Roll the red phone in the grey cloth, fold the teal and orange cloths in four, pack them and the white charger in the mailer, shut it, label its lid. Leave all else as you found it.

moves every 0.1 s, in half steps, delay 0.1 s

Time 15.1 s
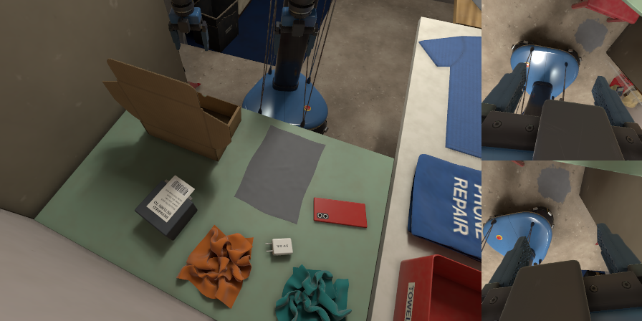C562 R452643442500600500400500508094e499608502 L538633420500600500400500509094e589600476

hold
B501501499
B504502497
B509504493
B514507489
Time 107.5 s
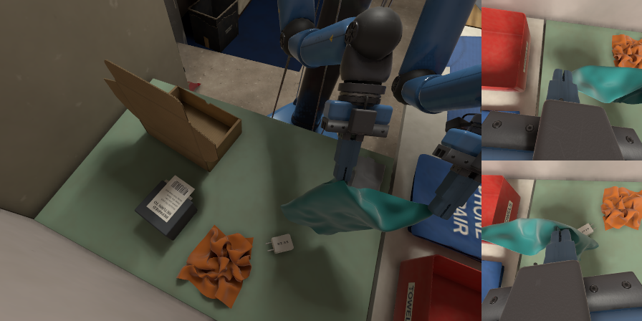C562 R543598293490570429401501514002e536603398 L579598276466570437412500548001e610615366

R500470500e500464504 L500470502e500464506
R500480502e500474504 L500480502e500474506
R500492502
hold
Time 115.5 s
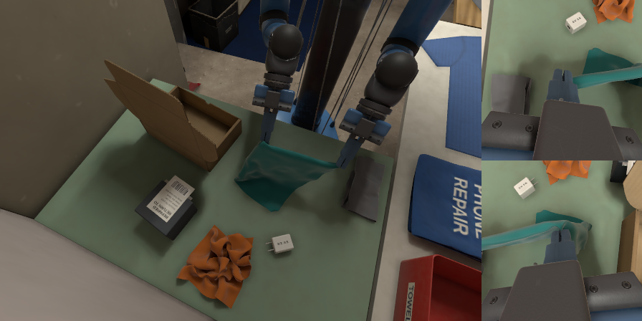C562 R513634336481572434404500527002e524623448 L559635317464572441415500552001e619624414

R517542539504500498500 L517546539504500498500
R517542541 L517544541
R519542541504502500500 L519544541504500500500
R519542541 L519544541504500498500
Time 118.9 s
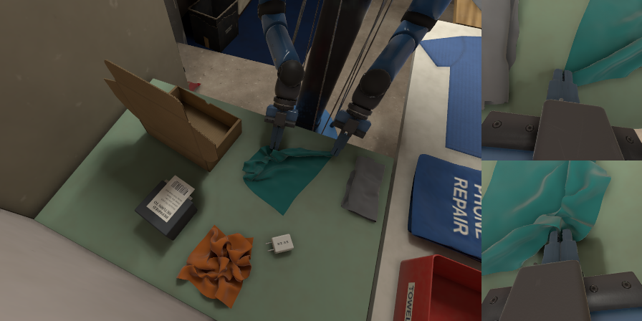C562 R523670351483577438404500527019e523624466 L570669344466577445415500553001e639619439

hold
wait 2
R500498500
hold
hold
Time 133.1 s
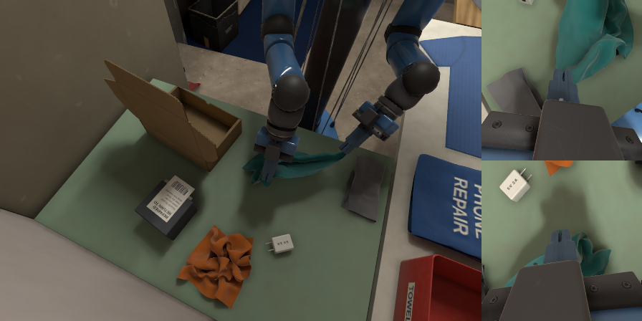C562 R512643314482588455409503541003e523613418 L566642331442571461466522591001e624623427

R477458521488526497500 L488460477486530493500
R479458521490528497500 L488460477486530493500
R479458519488528495500 L488458477486528493500
R481458521488526495500 L489458479486528493500
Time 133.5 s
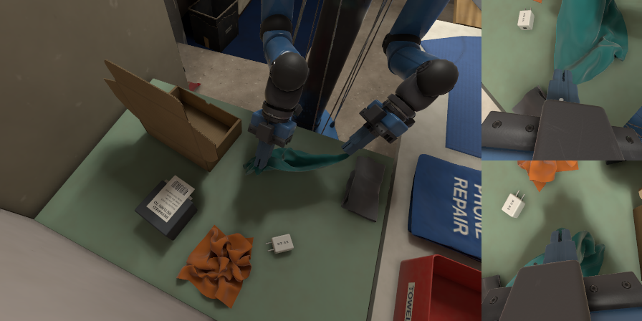C562 R508634319476584451420511559003e523615421 L564633326438571466488534593001e620624416

R481456521488526495500 L489458479483528491500
R483456521488524495500 L489458479481526491500
R483456521486522495500 L484456477481524491500
R485454523486520493500 L482454475481524489500
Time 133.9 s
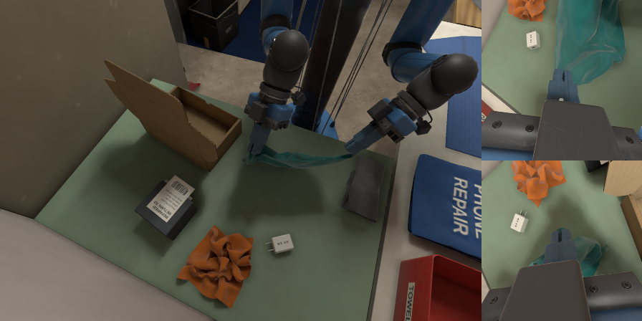C562 R504624324470580448432521571003e523616424 L561623321436571470509546588001e617624404

R485452523485520491500 L481454477479524489500
R485452521486520493500 L479454479479524489500
R487452521484520493500 L479454479479524489500
R489454521484520493500 L481454481479524489500
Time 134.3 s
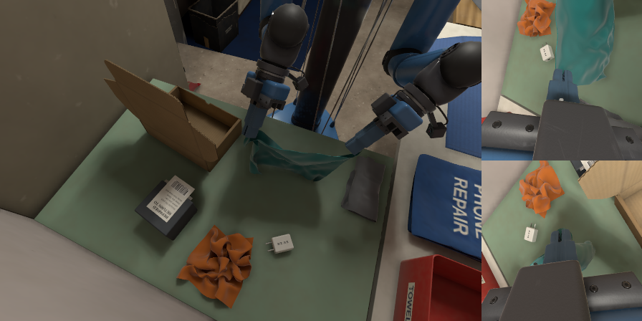C562 R501614328467575443445534577003e522617426 L556613316437571470529557577001e613621393

R491456517486518493500 L483458485481522491500
R495458514488516493500 L485460489484520493500
R497460512490512495500 L490462493486514495500
R499464510492506499500 L494466494490508497500
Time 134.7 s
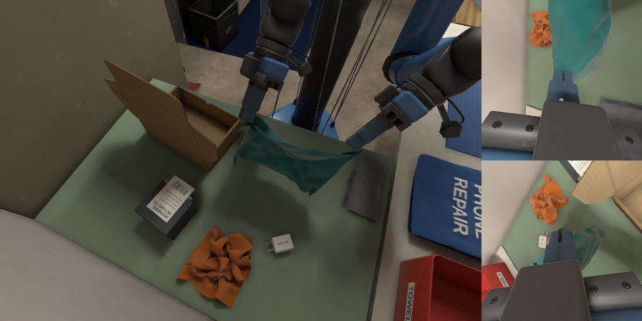C562 R499604332464571440457544579003e522617426 L553605313436571470543564563001e610618385

R501474508496504500500 L496474496494504496500
R500484506498502500500 L498482498496504498500
R500490502 L498492500
L500496500
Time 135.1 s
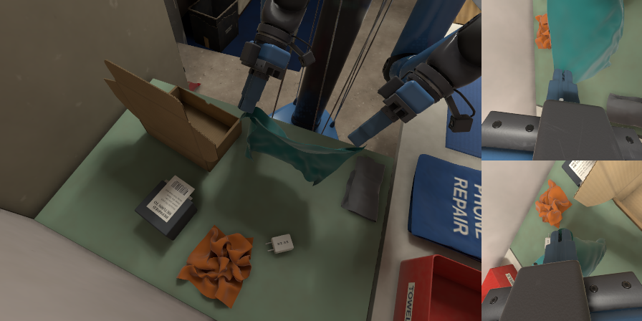C562 R499600333463570439458546578003e523616425 L553601313437571470545566560001e608617382

hold
hold
hold
hold
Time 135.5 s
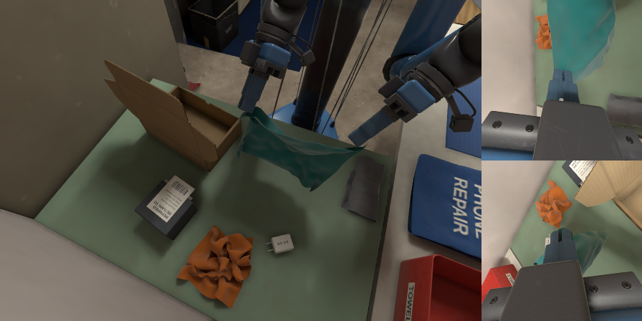C562 R499600333463570439458546578003e523616425 L553600313437571470545566560001e608617382

hold
hold
hold
hold
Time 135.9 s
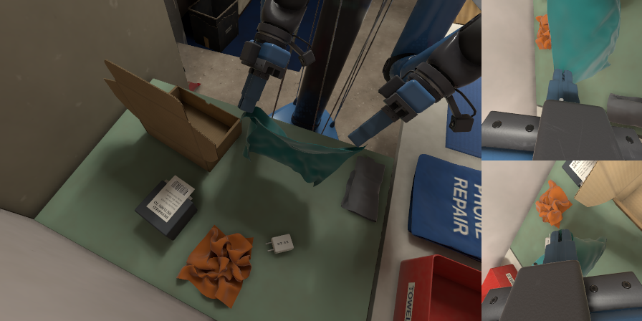C562 R499600333463570439458546578003e523616425 L553600313437571470545566560001e608617382

hold
hold
hold
hold
